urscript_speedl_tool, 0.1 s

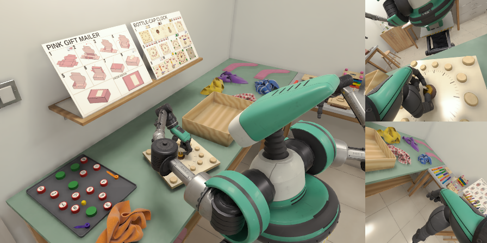R 662 617 1051, -2 100 0, 17 1 99, 96, tips 15 -12 123, 21 106 124, 4 106 125, -13 107 122, -28 104 102. L -4 773 898, -6 98 -18, -93 1 36, 11, tips 18 -28 107, 18 -64 108, 6 -45 63, -10 -43 56, -22 -42 51. Base. Camera 824, 0 55 84, 100 -1 0

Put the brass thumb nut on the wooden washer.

speedl(in_tool([0.000, 0.000, 0.000, 0.00, 0.00, 0.00]), a=5) # right
rq_move(0) # right
set_thumb([0.000, 0.000, 0.000]) # right
set_index([0.000, 0.000, 0.000]) # right
set_middle([0.000, 0.000, 0.000]) # right
set_ring([0.000, 0.000, 0.000]) # right
set_little([0.000, 0.000, 0.000]) # right
speedl(in_tool([0.001, 0.000, -0.005, 0.00, 0.02, -0.11]), a=5) # left
rq_move(229) # left
set_thumb([-0.001, 0.030, 0.015]) # left
set_index([-0.005, -0.035, 0.015]) # left
set_middle([0.000, 0.000, 0.000]) # left
set_ring([0.000, 0.000, 0.000]) # left
set_little([0.000, 0.000, 0.000]) # left
set_base([0.000, 0.000, 0.00])
